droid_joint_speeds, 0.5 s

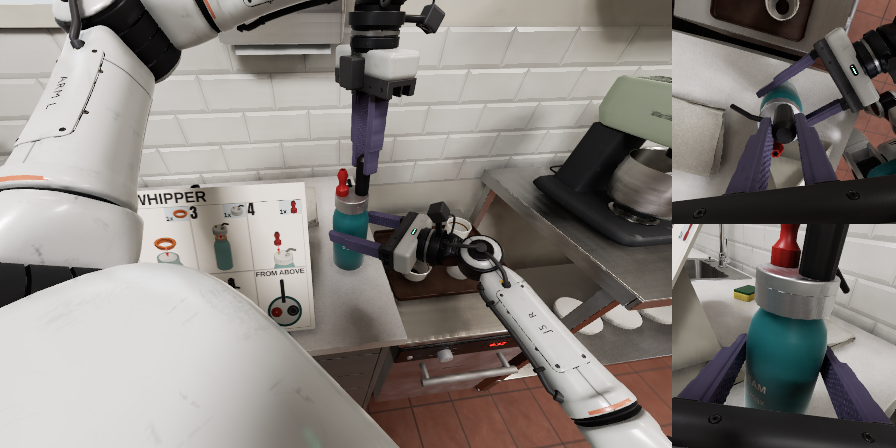R joints 55 -5 -64 66 -71 43 -64, 434 304 1020, -14 97 -21, 99 15 -1, 79. L joints 131 48 -109 91 -63 103 24, 451 282 1172, 0 0 -100, -30 -96 0, 26. Torso joints 390. Base. Head 43 41. Camera 132 57 1367, 55 51 -66, 68 -73 0

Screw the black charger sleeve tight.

[0.00, 0.00, 0.00, 0.00, 0.00, 0.00, 0.00, 0.29, 0.00, 0.00, 0.00, 0.00, 0.00, 0.00, 0.00, 0.72, 0.000, 0.000, 0.000, 0.000, 0.00, 0.00]
